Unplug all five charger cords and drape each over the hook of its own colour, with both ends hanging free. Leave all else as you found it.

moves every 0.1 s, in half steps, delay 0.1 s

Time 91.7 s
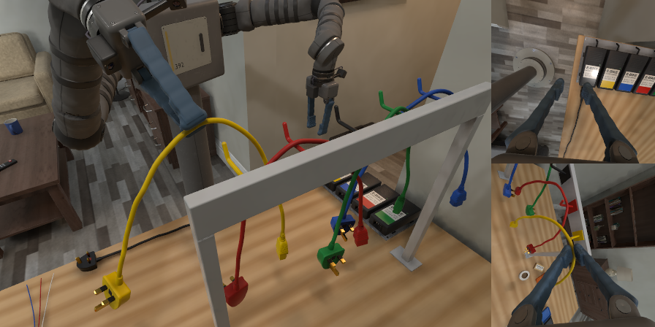C537 R481545329561556444523420445005e402578391 L550628463500600500548500412040e564549545

hold
hold
R510500475e522494502
R521502451501500498500
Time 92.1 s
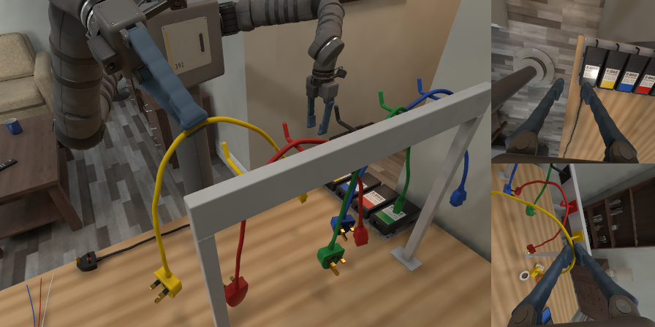C537 R481545329561556444523420445005e402577391 L550628463500600500548500412040e564549545

R530506440
R529512444
R525526456498502499500
R520540465
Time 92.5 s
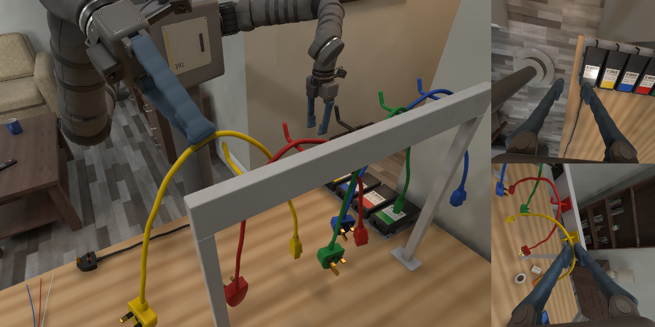C537 R484546321561557445523420444005e407575392 L550628463500600500548500412040e564549545

R513548477
R507548488500500500525
R504534495500500500500
R501518498
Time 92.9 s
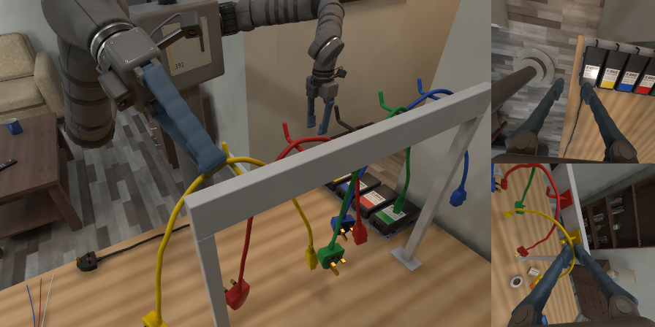C537 R487553317561556444523420444005e408578392 L550628463500600500548500412040e564549545

R500510500
hold
hold
hold
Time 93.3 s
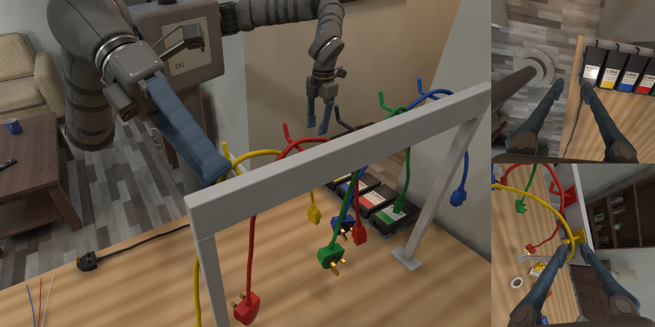C537 R487555317561556444523420444030e407580392 L550628463500600500548500412040e564549545

hold
hold
hold
R488500521
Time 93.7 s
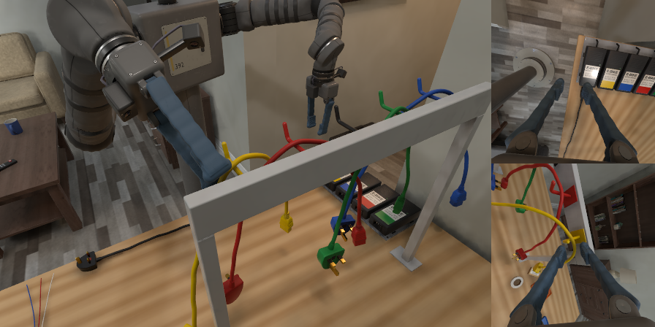C537 R487555317561556444523420444030e407580392 L550628463500600500548500412040e564549545

R474502546
R459510574
R451524597502500501500
R447546614508500509500
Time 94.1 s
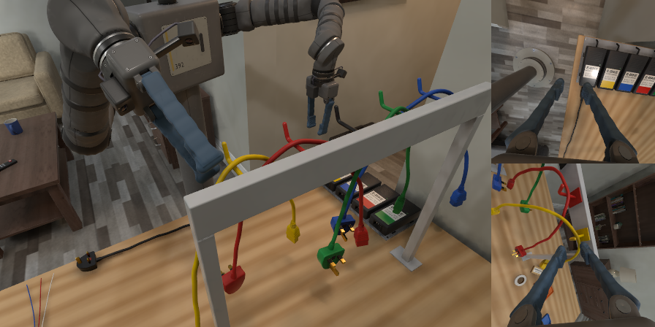C537 R484555322561556443522420445030e403583392 L550628463500600500548500412040e564549545

R444566624518500517500e428530504
R445582630524500524500
R445594630530500529500
R446604626534502535500
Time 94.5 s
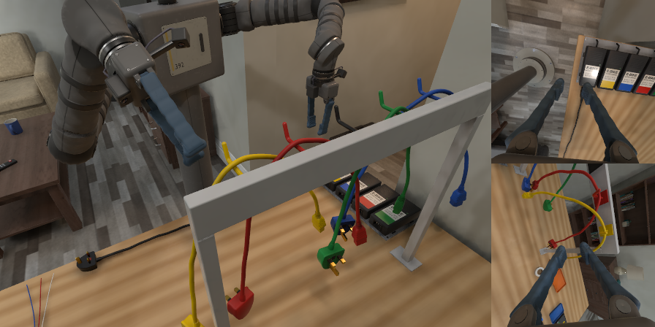C537 R476564341557563446526425440030e391589393 L550628463500600500548500412040e564549545

R447612621537502537500
R449620618540502540500
R450624614540502540500e447464496
R451628609542502541500e462472500
